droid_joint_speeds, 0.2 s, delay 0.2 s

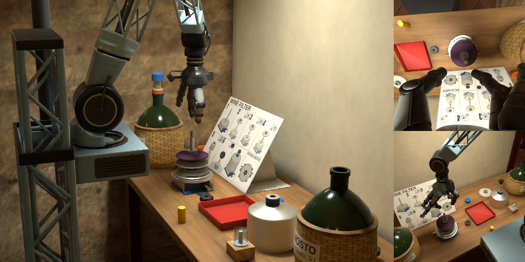R joints 5 19 47 126 -21 42 -29, 453 295 283, 0 0 -100, 8 100 0, 56, tips 0 -41 176, 30 124 157, 0 38 178, -30 125 157. Torso joints 491. Camera -205 -1573 774, 32 91 -27, 94 -34 0

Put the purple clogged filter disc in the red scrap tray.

[-0.18, 0.17, -0.17, 0.05, -0.21, -0.18, 0.20, 0.63, 0.000, 0.000, 0.000, 0.000, 0.000, 0.000, 0.000, 0.000, 0.000, 0.000, 0.000, 0.000, 0.001]
